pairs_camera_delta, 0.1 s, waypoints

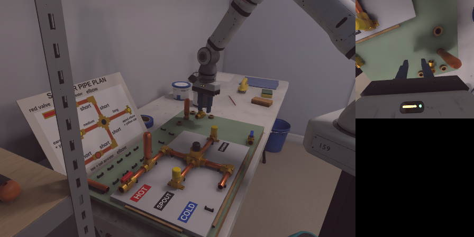R 114 -43 1065, -3 91 40, -75 -29 59, 34. Base. Camera 509, 3 -91 -40

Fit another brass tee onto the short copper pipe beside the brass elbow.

position x=-7 y=-13 z=+84 rotation rx=+0.0 ry=+2.8 rz=+1.0 | base forward=+1 left=+0 turn_left=+0.0
